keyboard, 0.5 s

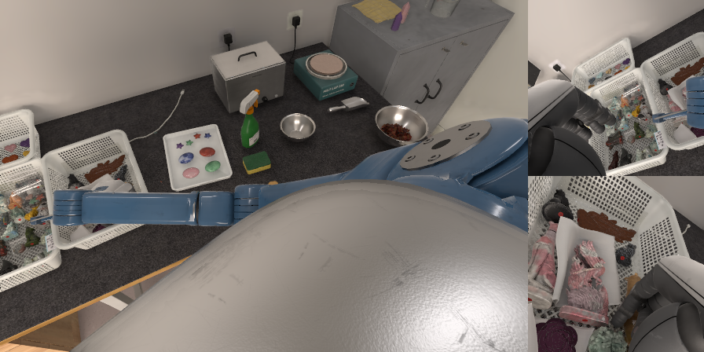R -465 851 435, 6 100 -6, -12 7 99, 33, tips 22 29 177, 22 105 179, 9 62 105, -14 57 94, -31 55 84. L -530 525 189, 0 100 0, 67 0 -74, 136, tips 21 15 175, 30 -148 177, 6 -149 178, -18 -150 173, -40 -147 146. Camera 887, 0 82 57, 100 0 0

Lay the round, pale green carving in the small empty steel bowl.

R> a1 f5 s2 x27 thumb 1 17 -3 index 1 -16 -4 middle 0 -1 -6 ring 0 0 -4 little 0 1 -4
